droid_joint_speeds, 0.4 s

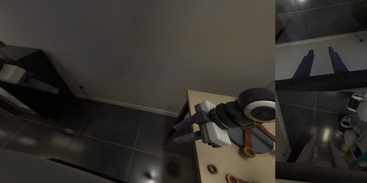R joints 100 56 -108 129 98 -55 -23, 340 -101 150, -1 43 -90, -100 -3 0, 43. L joints 116 111 -92 128 88 -88 17, 348 469 259, 44 0 -90, 0 100 0, 47. Torso joints 391. Base. Head 14 46. Camera 147 20 561, 68 17 -72, 25 -97 0

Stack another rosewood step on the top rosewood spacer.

[0.00, 0.00, 0.00, -0.01, 0.00, 0.00, -0.01, 0.67, 0.00, -0.01, 0.00, 0.00, 0.00, 0.00, 0.00, 0.64, 0.000, -0.188, 0.000, 0.000, 0.00, 0.00]
